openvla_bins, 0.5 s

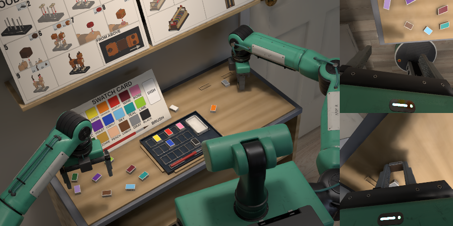R 264 -111 1959, 8 71 70, 5 69 -72, 29. L -231 186 1510, 8 72 69, 95 -28 17, 110. Base. Camera 1331, -8 -71 -70

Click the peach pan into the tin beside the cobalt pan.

122 122 114 127 124 124 42 128 128 128 128 128 128 255 128 128 128
